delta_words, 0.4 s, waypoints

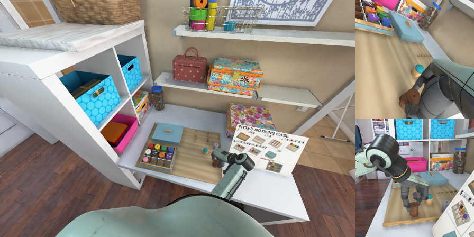R 272 820 364, 0 100 0, -43 0 90, 20, tips 19 27 149, 20 81 150, 8 53 86, -13 48 76. Base. Head 33 46. Camera 877, 0 72 70, 100 0 0

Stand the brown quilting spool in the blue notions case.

R left 5 up 33 close 15t501511498i501490498m500500493r500501495 B500500500
